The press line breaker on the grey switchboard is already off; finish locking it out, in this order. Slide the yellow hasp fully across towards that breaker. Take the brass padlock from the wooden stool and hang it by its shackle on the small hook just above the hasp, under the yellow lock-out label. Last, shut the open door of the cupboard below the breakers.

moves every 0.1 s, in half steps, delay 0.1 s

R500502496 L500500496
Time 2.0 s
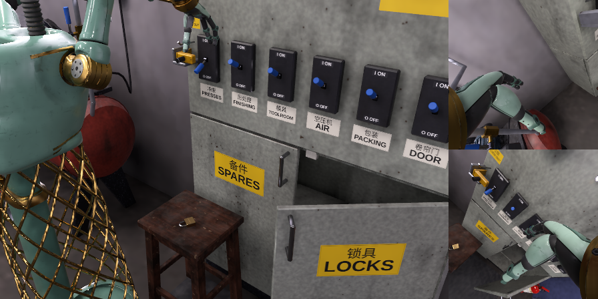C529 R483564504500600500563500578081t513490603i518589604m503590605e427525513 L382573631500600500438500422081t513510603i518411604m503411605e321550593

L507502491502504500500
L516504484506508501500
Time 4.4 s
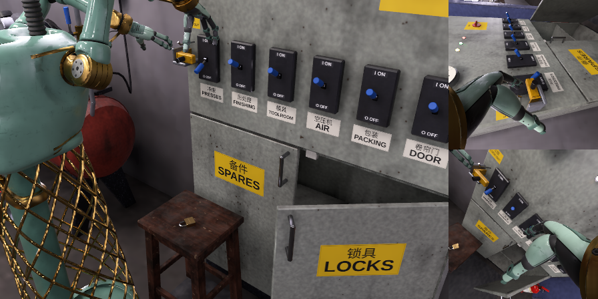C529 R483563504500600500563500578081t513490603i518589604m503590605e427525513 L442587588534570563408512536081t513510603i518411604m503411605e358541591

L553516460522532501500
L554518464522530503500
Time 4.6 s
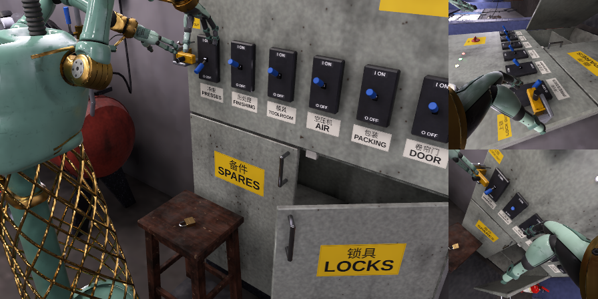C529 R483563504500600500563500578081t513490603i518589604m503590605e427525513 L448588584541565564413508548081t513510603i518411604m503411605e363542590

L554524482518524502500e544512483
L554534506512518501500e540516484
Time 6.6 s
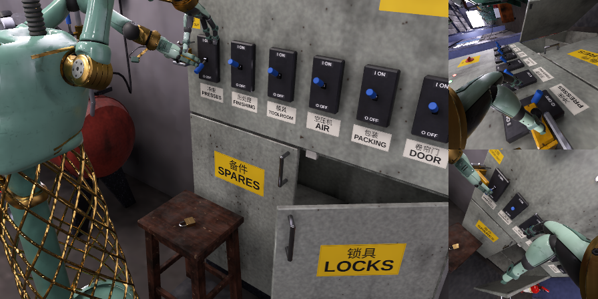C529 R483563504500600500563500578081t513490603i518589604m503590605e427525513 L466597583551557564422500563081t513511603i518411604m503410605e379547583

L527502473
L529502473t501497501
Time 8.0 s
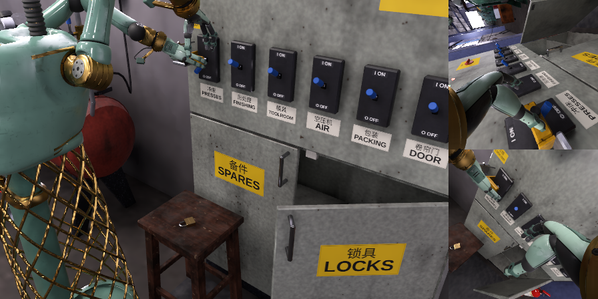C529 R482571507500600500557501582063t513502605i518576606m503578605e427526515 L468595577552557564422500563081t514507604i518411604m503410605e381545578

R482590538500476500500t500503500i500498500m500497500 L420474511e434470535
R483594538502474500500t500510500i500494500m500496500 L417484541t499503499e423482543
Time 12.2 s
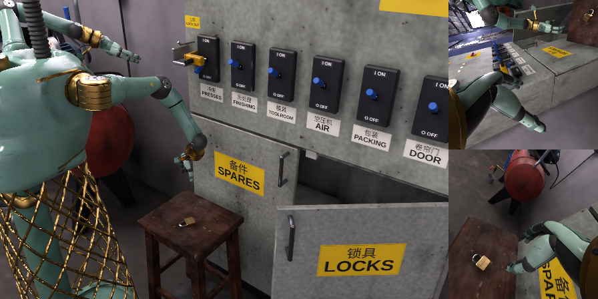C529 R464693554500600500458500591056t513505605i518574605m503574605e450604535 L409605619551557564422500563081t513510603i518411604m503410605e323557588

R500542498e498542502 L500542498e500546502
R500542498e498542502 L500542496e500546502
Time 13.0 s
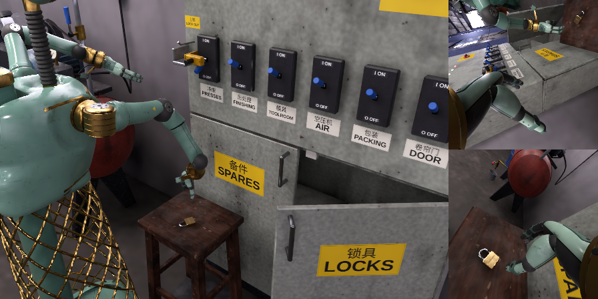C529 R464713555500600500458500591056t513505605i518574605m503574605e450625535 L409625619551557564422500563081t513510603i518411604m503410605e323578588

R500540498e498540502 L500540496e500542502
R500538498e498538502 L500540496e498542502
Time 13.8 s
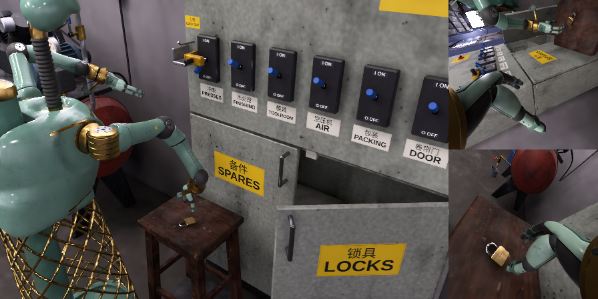C529 R464726555500600500458500591056t513505605i518574605m503574605e450637536 L409638620551557564422500563081t513510603i518411604m503410605e323590587

hold
R500502498
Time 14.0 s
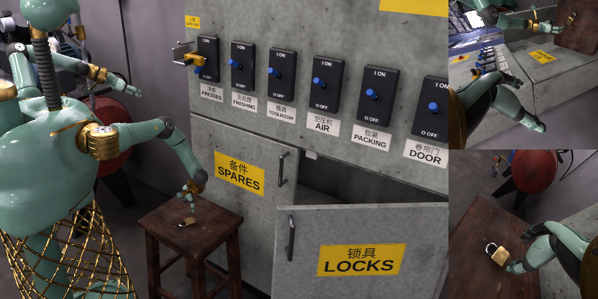C529 R464726555500600500458500591056t513505605i518574605m503574605e450637535 L409638620551557564422500563081t513510603i518411604m503410605e323590587

hold
R500508498
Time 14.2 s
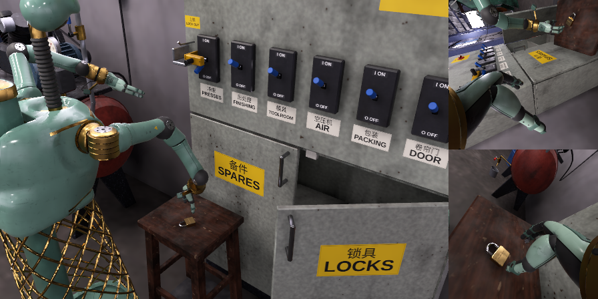C529 R464726554500600500458500591056t513505605i518574605m503574605e450637535 L409638620551557564422500563081t513510603i518411604m503410605e323590587

R500518498
R500536498
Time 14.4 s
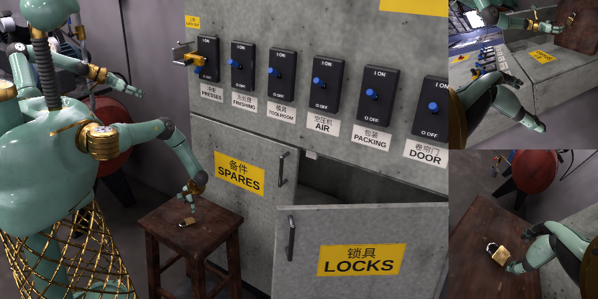C529 R464728554500600500458500591056t513505605i518574605m503574605e450639535 L409638620551557564422500563081t513510603i518411604m503410605e323590587

R500554498 L500500496
R500558498
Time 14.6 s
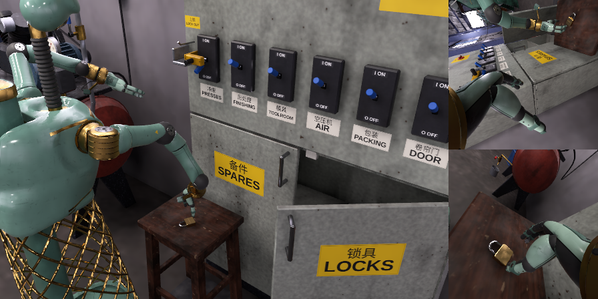C529 R464734555500600499458500591056t513505605i518574605m503574605e450644533 L409638620551557564422500563081t513510603i518411604m503410605e323590587

R500552500
R500540500
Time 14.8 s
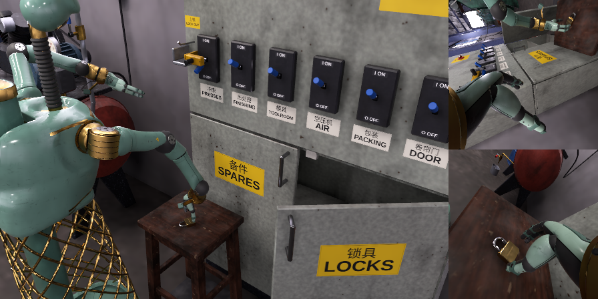C529 R464738555500600499458500591056t513505605i518574605m503574605e450648531 L409638619551557564422500563081t513510603i518411604m503410605e323590587

R500530498
R500518498
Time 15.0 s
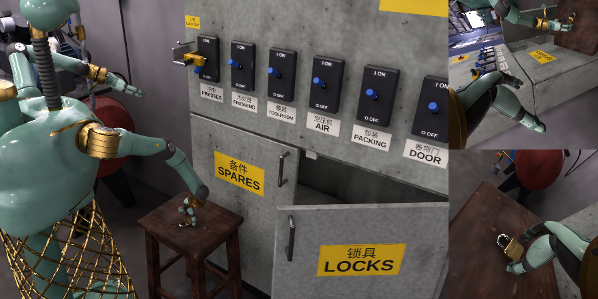C529 R464743555500600500458500591056t513505605i518574605m503574605e450654527 L409638619551557564422500563081t513510603i518411604m503410605e323590587

R500508498
hold
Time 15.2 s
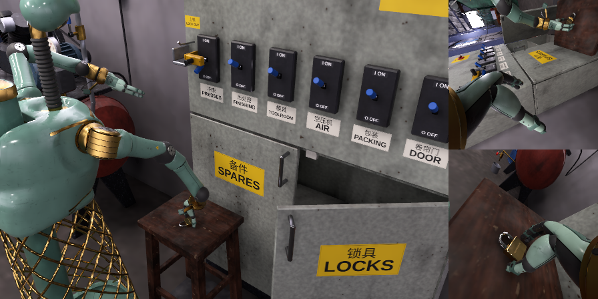C529 R464744555500600500458500591056t513505605i518574605m503574605e450655527 L409638619551557564422500563081t513510603i518411604m503410605e323590587

hold
hold
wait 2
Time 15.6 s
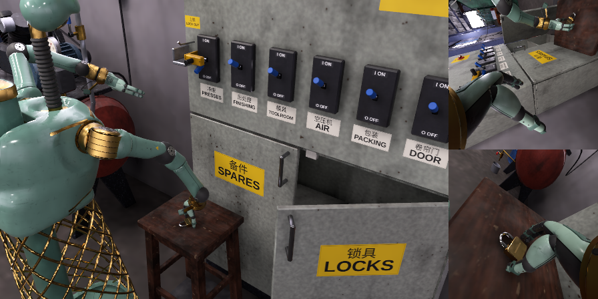C529 R464744555500600500458500591056t513505605i518574605m503574605e450655527 L409638620551557564422500563081t513510603i518411604m503410605e323590587

hold
R498500498
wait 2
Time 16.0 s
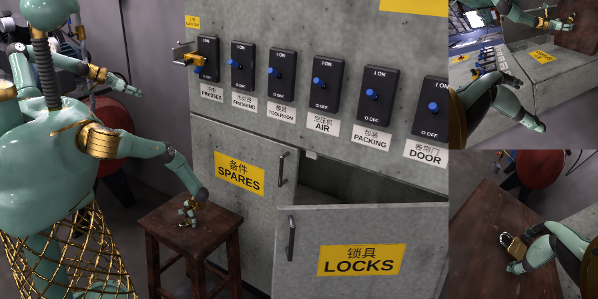C529 R464744555500600500458500591056t513505605i518574605m503574605e450655527 L409638619551557564422500563081t513510603i518411604m503410605e323590587

hold
Rt500505500i500496500m500495500
hold
Rt500505500i500496500m500495500
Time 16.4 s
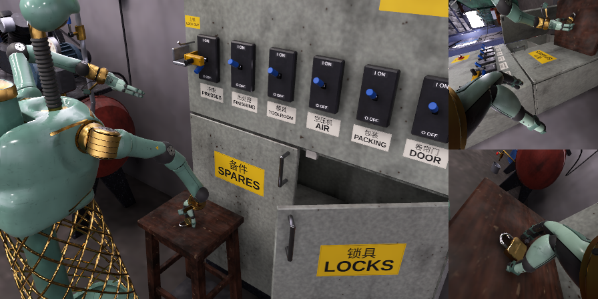C529 R464744555500600500458500591054t513506605i518573606m503573605e450655527 L409638620551557564422500563081t513510603i518411604m503410605e323590587

Rt500504500i500495500m500495500
Rt500504500m500495500
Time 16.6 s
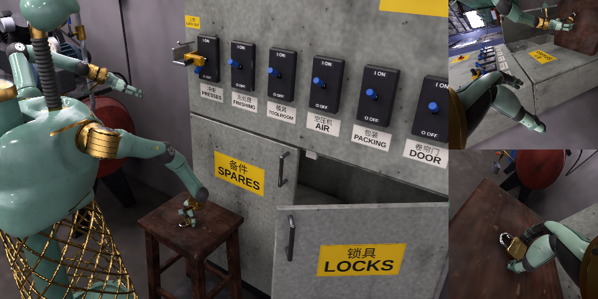C529 R464744555500600500458500591046t513510605i518569606m503569605e450655527 L409638619551557564422500563081t513510603i518411604m503410605e323590587

Rt500504500i500495500m500495500
Rt500504500i500495500m500495500
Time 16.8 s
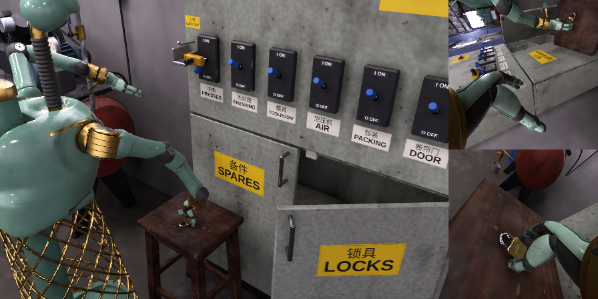C529 R464744555500600500458500591041t513512605i518566606m504565605e450655527 L409638620551557564422500563081t513510603i518411604m503410605e323590587

Rt500504500i500494500m500501500
Rt500499500i500497500m500501500
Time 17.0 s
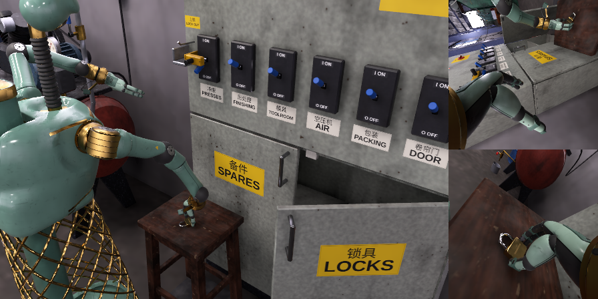C529 R464744555500600500458500591038t513513605i518564606m503563605e450655527 L408638620552557564422500563081t513510603i518411604m503410605e324590587

Rt500509499i500495499m500497499
Rt501518496i500489497m500493498
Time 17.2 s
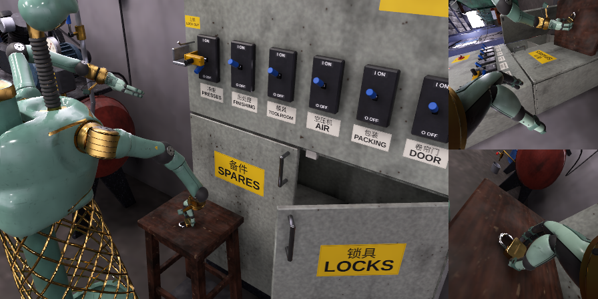C529 R464744555500600500458500591038t513513605i518563606m503565605e450655527 L408638620551557564422500563081t513510603i518411604m503410605e324590587

Rt502526493i499484496m500491498
hold
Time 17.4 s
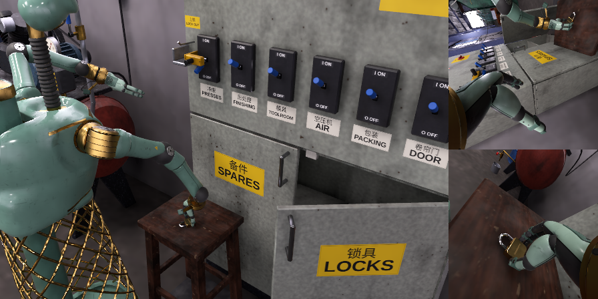C529 R464744555500600500458500591036t513515605i518562605m503563605e450655526 L408638619551557564422500563081t513510603i518411604m503410605e324590587

Rt502525493i499483496m500490498
hold
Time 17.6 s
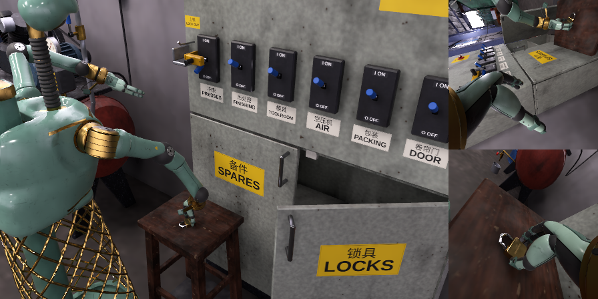C529 R464744554500600500458500591034t513516604i517563605m503563605e450656526 L408638619551557564422500563081t513510603i518411604m503410605e324590587

hold
hold
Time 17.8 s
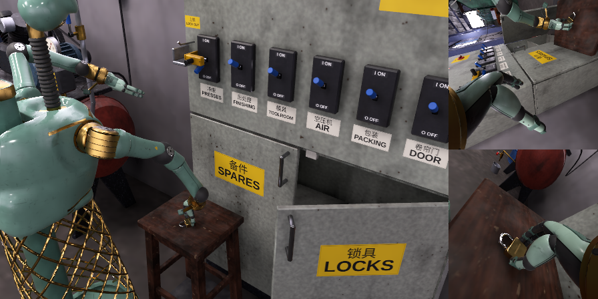C529 R464744555500600500458500591034t513516605i517562605m503562605e450656526 L408638619551557564422500563081t513510603i518411604m503410605e324590587

hold
R502504500
R504504500
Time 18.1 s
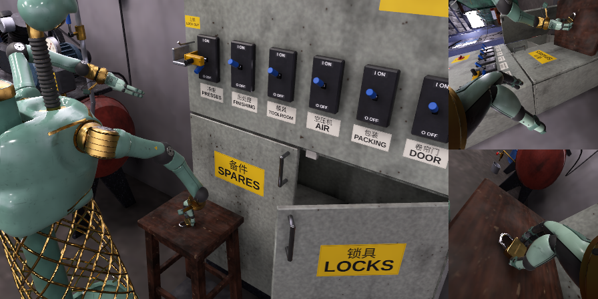C529 R464744555500600500458500591034t513515605i517562605m503562605e450656526 L408638619551557564422500563081t513510603i518411604m503410605e324590587

R504504500
hold
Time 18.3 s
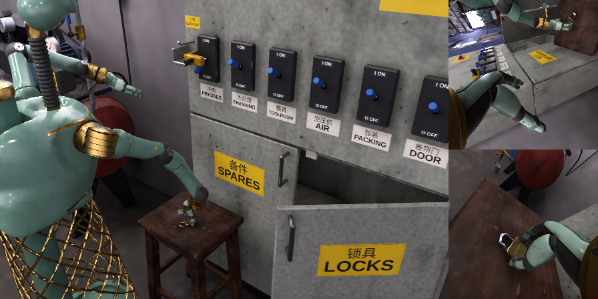C529 R464744555500600500458500591034t513515605i517562605m503562605e450656526 L408638619552557564422500563081t513510603i518411604m503410605e325590587

hold
hold
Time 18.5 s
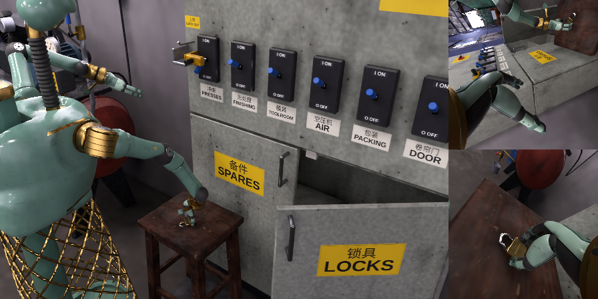C529 R464744555500600500458500591034t513515605i517562605m503562605e450656526 L408638619552557564422500563081t513510603i518411604m503410605e325589587

R504496500e495486507 L504494498e490498501
R504482500e495472507 L504478498e490484501
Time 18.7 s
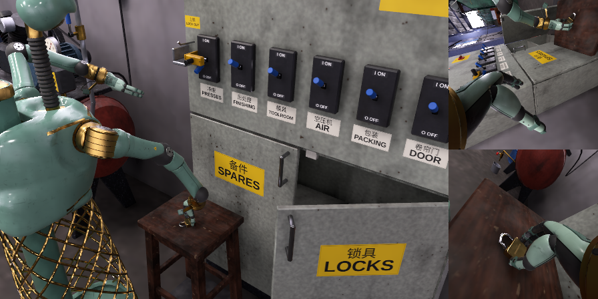C529 R464743555500600500458500591034t513515605i517562605m503562605e450656526 L408637619551557564422500563081t513510603i518411604m503410605e325589587

R502464502e495456509 L500462500e490470501
R496448502e496444514 L492452501e492462499
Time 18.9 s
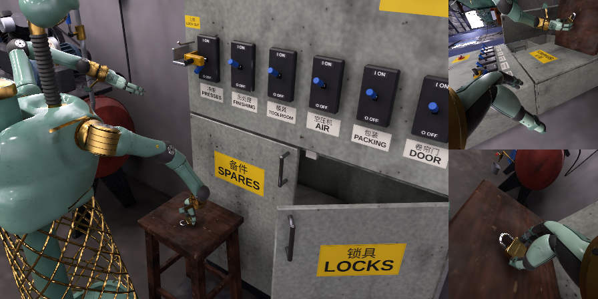C529 R465741555499600500458500591034t513515605i517562605m503562605e450654526 L410634619551558564422500563081t513510603i518411604m503410605e324587587

R494442499e498440514 L490446499e496456496
R496452498e499452506 L494454497e500460500
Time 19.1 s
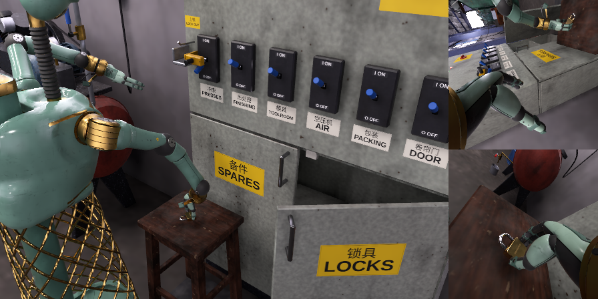C529 R465735555500600500458500591034t513515605i517562605m503562605e450648527 L409628620551557564422500563081t513510603i518411604m503410605e324582586

R500460496e498460500 L500460496e502462504
R500460496e498460500 L504460496e502462504
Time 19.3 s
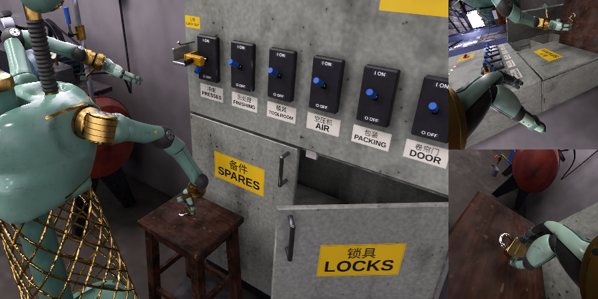C529 R464730555500600500458500591034t513515605i517562605m503562605e450642528 L408623620551557564422500563081t513510603i518411604m503410605e323577586

R500460498e498458502 L502458496e500462504
R500462498e498464500 L500462496e498466504
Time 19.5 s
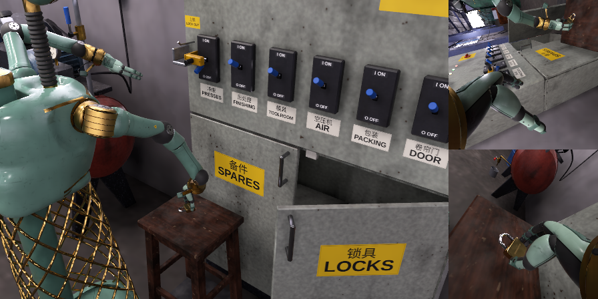C529 R464725555500600500458500591034t513515605i517562605m503562605e450637528 L409619620551557564422500563081t513510603i518411604m503410605e324573586

R500472498e497476492 L498474496e497472510
L498488496
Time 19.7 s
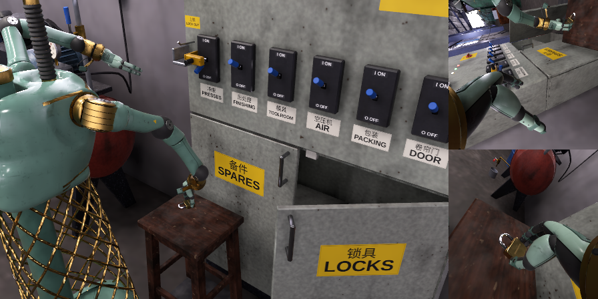C529 R464721555500600500458500591034t513515605i517562605m503562605e450633528 L409615619551557564422500563081t513510603i518411604m503410605e323568586

hold
hold
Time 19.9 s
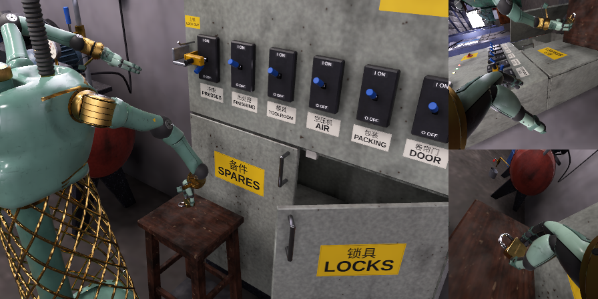C529 R464721555500600499458500591034t513515605i517562605m503562605e450632526 L408614619551557564422500563081t513510603i518411604m503410605e323566587

hold
hold
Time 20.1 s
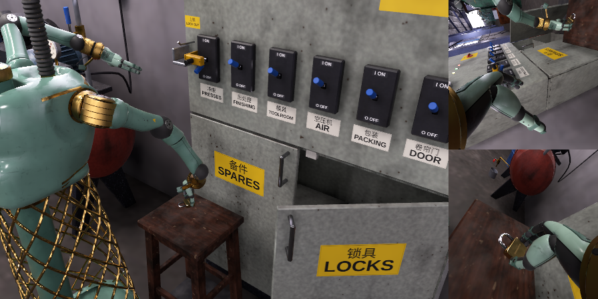C529 R465721555500600500458500591034t513515605i517562605m503562605e450632526 L408614619551557564422500563081t513510603i518411604m503410605e323566587

R498490498504506502500
R496480500506514503500
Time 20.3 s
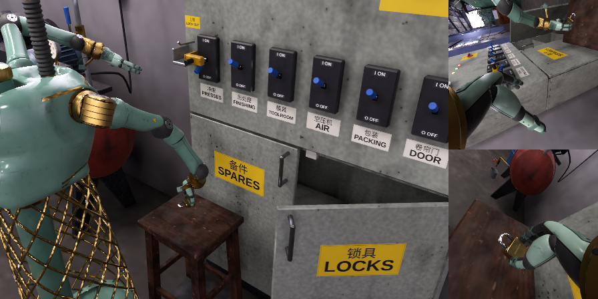C529 R464721555500600500459500591034t513515605i517562605m503562605e450632526 L408614619551557564422500563081t513510603i518411604m503410605e323566587

R496472502507520505500
R496466502511524507500 L500500498
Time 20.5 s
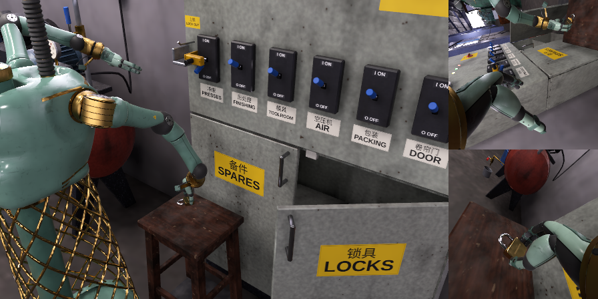C529 R464717556498600504467496594034t513515605i517562605m503562605e451628529 L408614619551557564422500563081t513510603i518411604m503410605e323566587

R496460502513530508500
R496456502513534510500
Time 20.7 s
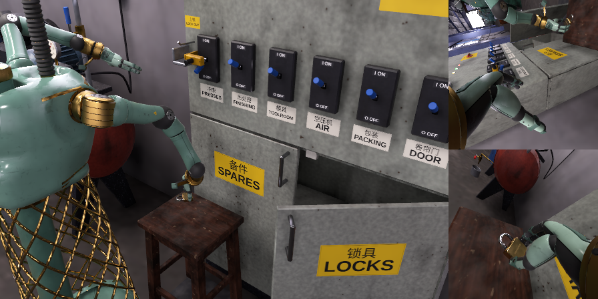C529 R463714556496600508475492596034t513515605i517562605m503562605e451626530 L408614620551557564422500563081t513510603i518411604m503410605e323566587

R494454501513534510500
R494454501513532510500
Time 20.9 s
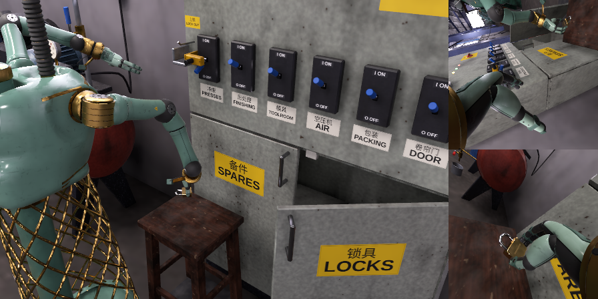C529 R463707557494599515492485599034t513515605i517562605m503562605e453618532 L408614620551557564422500563081t513510603i518411604m503410605e323566587

R494456503513532510500t501525493i500483496
R494456503513534510500
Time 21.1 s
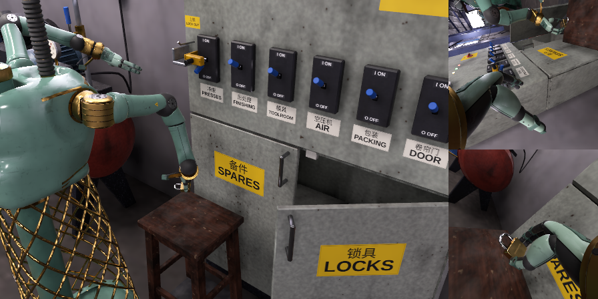C529 R462704557493598519501481598034t513515605i517562605m503562605e453616532 L408614620551557564422500563081t513510603i518411604m503410605e323566587

R494456501513534510500
R494456501515532510500
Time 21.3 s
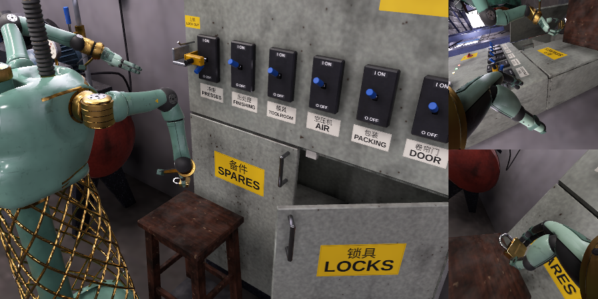C529 R461697558493596526518476595034t512515605i517562605m503562605e455610532 L408614620551557564422500563081t513510603i518411604m503410605e323566587

R494456503515532510500
R494456503513534508500
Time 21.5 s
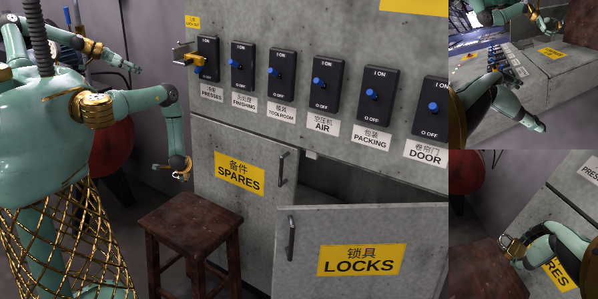C529 R461694559493595531528472592034t512515605i517562605m503562605e455608532 L408614620551557564422500563081t513510603i518411604m503410605e323566587

R494456503513534510500
R494456503513532510500
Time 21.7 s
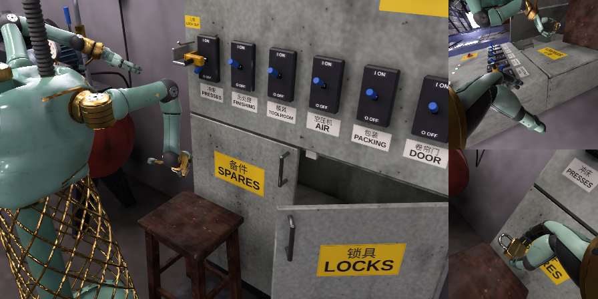C529 R460688559495593536541469586034t512515605i518562605m503562605e455605532 L408614620551557564422500563081t513510603i518411604m503410605e323566587

R492456503515532510500
R492456503515534510500
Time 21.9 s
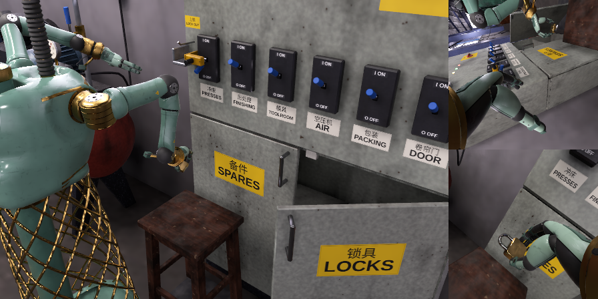C529 R459683560496591541552466578034t512515605i518562605m503562605e456602532 L408614620551557564422500563081t513510603i518411604m503410605e323566587

R494456501513534508500
R494456501513534508500
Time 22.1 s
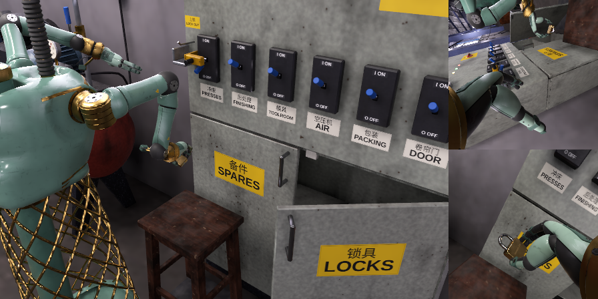C529 R458678561499588547563464569034t512515605i518562605m503562605e456599531 L408614620551557564422500563081t513510603i518411604m503410605e323566587

R492456503515532510500
R492456503515532510500
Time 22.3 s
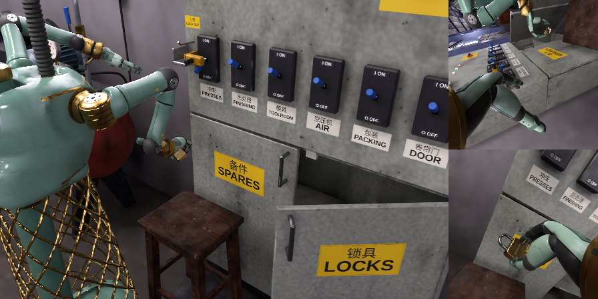C529 R457672562504585552575463555034t512515605i518562605m503562605e456595530 L408614620551557564422500563081t513510603i518411604m503410605e323566587

R494456503513534508500
R494456503513534508500
